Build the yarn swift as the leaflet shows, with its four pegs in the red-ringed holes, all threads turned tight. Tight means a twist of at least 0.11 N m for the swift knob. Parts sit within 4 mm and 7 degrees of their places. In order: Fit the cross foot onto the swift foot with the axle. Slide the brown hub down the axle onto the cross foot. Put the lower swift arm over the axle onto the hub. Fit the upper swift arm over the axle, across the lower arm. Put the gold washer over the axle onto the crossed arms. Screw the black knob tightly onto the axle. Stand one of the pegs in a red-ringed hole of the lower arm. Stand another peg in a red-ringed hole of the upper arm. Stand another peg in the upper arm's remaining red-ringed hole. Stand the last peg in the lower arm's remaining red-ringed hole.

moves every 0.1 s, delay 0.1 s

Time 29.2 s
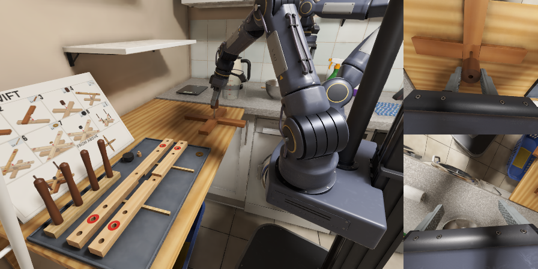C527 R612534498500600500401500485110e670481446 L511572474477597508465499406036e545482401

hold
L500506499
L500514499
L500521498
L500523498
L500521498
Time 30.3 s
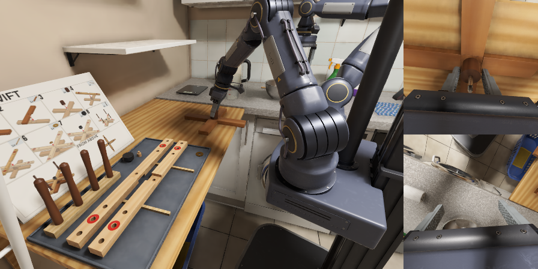C527 R612534498500600500401500485110e670481446 L511585474477597509465500406047e544486406

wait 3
L500498498
L500489498
L500477498
L498464497500502500500
L495456494499505499500
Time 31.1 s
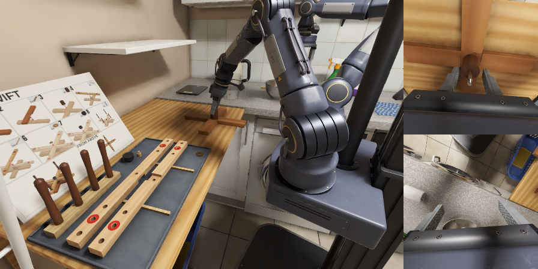C527 R612534498500600500401500485110e670481446 L511579474477597509465500406047e544482402

L490451490499510499500
L487452486499515498496
L483457480499516498500
L479459475498517498500
L477466469498517498500
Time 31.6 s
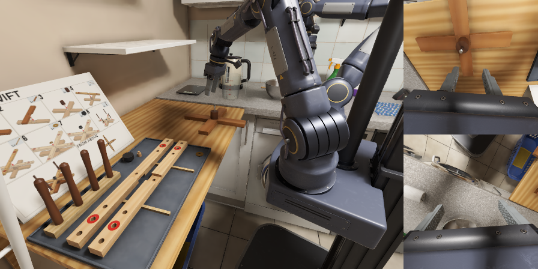C527 R611534498500600500401500485110e670481446 L503552465483598512441500419047e538475386

L475474464498517497500
L474481458498517498500
L474488455498517498500
L475494453497518498500
L476499452497518499500
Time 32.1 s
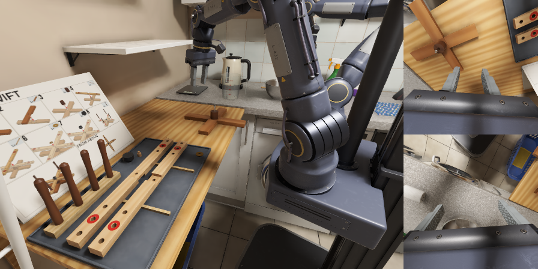C527 R611534498500600500401500485110e670481446 L491543445490599513420500440043e532472367

L479504452497517499500
L480508452497517499500
L481511451497517499500
L482513452497517499500
L483516452497518499500
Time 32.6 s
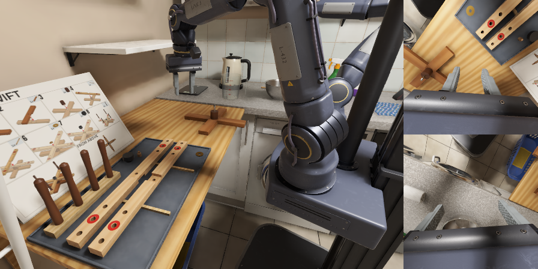C527 R611534498500600500401500485110e670481446 L479548417497600510404500472043e530472353

L484519452497518500500
L485521453497517500500
L486522454497517500500
L487524455497517500500
L488526456497517501500
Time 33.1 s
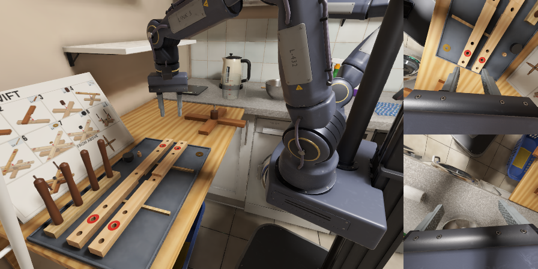C527 R611534498500600500401500485110e670481446 L471558394500600505400500501043e530473346

L489530457497517501500
L490531461497516501500
L491533465498513501500
L492533470498508500500
L495528481499504500500
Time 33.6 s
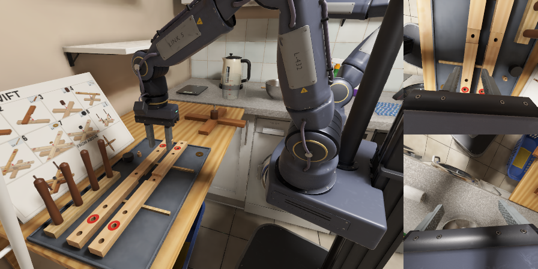C527 R611534498500600500401500485110e670481446 L466575372500600501404500529043e525475344

L498521491
L500510497
L501503499
hold
hold
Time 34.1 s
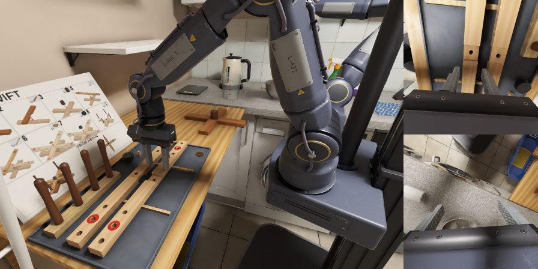C527 R611534498500600500401500485110e670481446 L465583369500600500405500531043e522477344

hold
hold
hold
L501499500
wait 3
L501503500
L502507500
L502511500
L501513500
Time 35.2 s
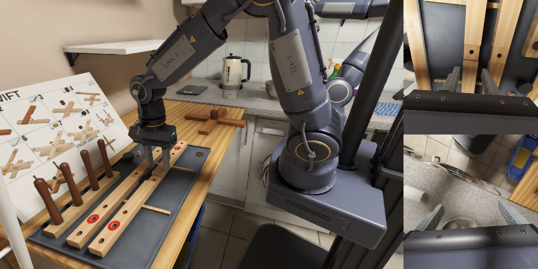C527 R611534498500600500401500485110e670481446 L465585369500600500405500531043e521477345

L501512499
L501510499500500500460
L501505499500500500460
L501502499500500500460
hold
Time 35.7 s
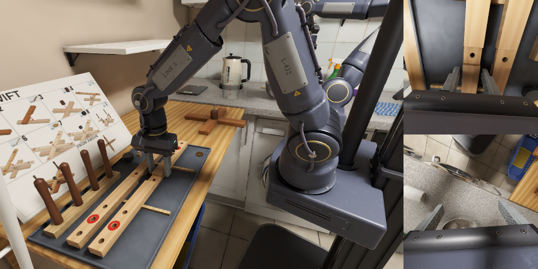C527 R611534498500600500401500485110e670481446 L465590369500600500405500531033e518479346

L500500500500500500467
hold
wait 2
L501499500
L501491502
L503483506
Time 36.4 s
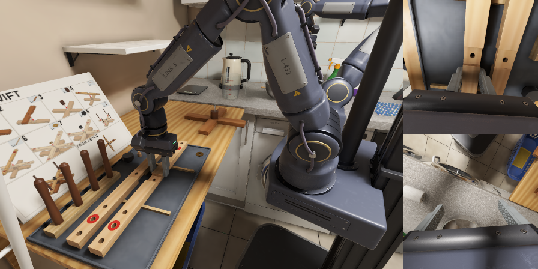C527 R611534498500600500401500485110e670481446 L465589369500600500405500531031e519479346

L508479518500501501500
L512480531
L515483540
L516484546
L517487546500501500500
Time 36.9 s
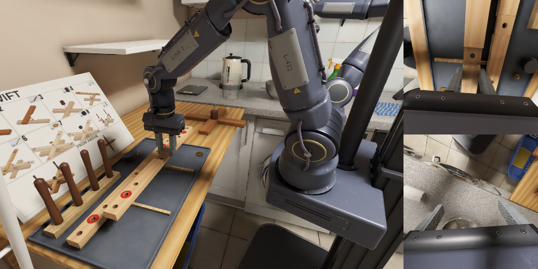C527 R611534498500600500401500485110e670481446 L471580387499600500405499532031e523476349

L517488547
L516490546500501500500
L517490547
L518491547501501500500e500502525
L517492547501502500500
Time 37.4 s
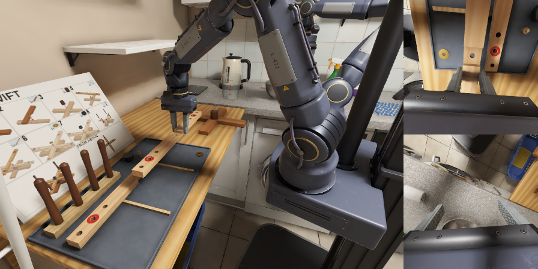C527 R611534498500600500401500485110e670481446 L480574413499600500406500533031e522476360

L518492547
L518492546500501500500
L519492547
L519493546500501500500
L519494546
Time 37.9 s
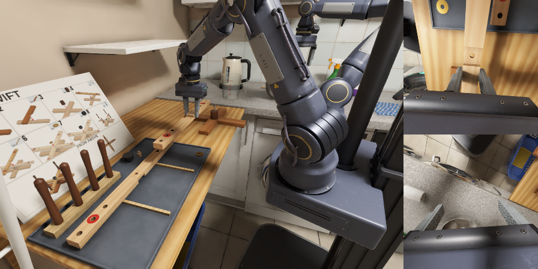C527 R611534498500600500401500485110e670481446 L489571440500600500406500535031e522479377

L519494545501501500500
L520495545
L521495546500501500500
L521496545500501500500
L522497544
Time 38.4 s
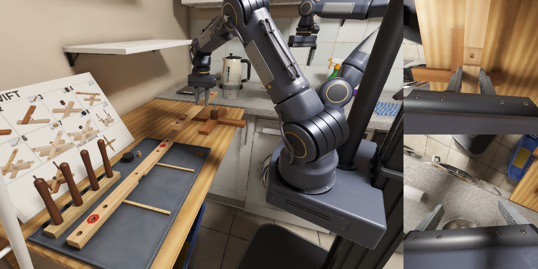C527 R611534498500600500401500485110e670481446 L501568468500600500407500537031e524487395

L522499542
L521500538
L517503528
L511504516
L505502506
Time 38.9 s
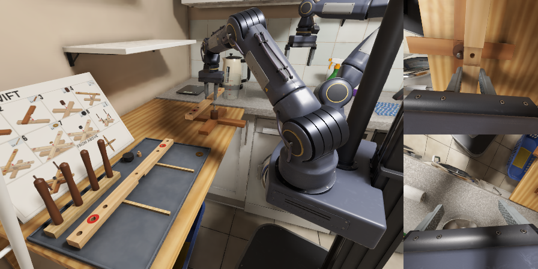C527 R612534499500600500401500485110e670481446 L509570484500600500407500537031e529496409

hold
hold
hold
L500499499
L504499497
L510499495
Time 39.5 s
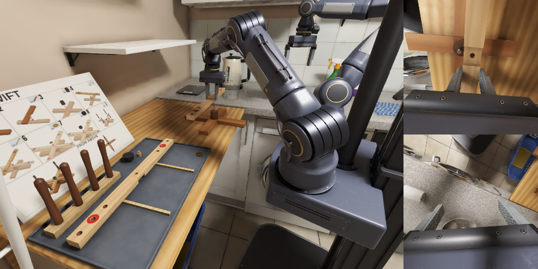C527 R611534498500600500401500485110e670481446 L510570484500600500407500537031e529496410

L513499493500499500500
L514500493
L510501495
L504501497
L501501498
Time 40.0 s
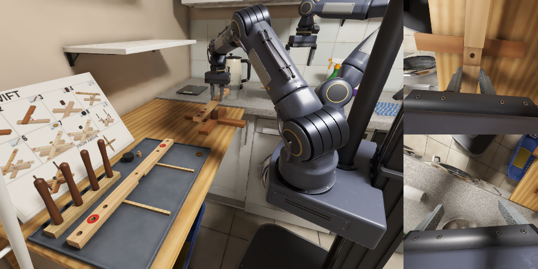C527 R612534498500600500401500485110e670481446 L516571482500600500407500536031e531493408

hold
hold
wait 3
L499499497
hold
hold
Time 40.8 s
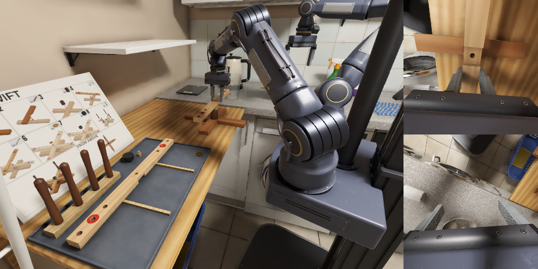C527 R612534498500600500401500485110e670481446 L516571482500600500407500536031e531492408

hold
L501500499
L501502499
L500506498
L500509498
L500506499
